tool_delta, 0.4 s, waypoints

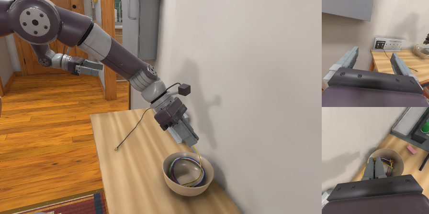R 114 353 505, 67 69 -28, -40 1 -92, 7. L -267 314 960, 98 18 5, 5 -4 -100, 94. Base. Camera 499, 3 45 89, 100 -7 0

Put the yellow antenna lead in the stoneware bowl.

R454554538500482500493 L500500500 B500500500
